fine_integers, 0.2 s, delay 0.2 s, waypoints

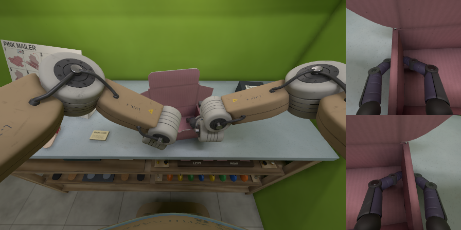R 503 -113 17, 74 0 -67, 3 -100 4, 3, tips 0 -8 143, 0 12 145. L 470 87 17, 69 18 -70, 18 -98 -7, 5, tips 0 7 142, 0 -15 145. Base. Head 0 50. Camera 100 -1 527, 64 0 -77, 0 -100 0
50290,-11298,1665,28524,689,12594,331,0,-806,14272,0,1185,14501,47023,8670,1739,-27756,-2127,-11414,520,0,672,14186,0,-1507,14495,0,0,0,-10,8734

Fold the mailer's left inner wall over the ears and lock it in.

50141,-11107,839,28591,791,12381,0,0,-208,13973,0,-810,13604,47038,8498,763,-27826,-1862,-12347,0,0,491,14121,0,2,13897,4,-5,1,-14,8733
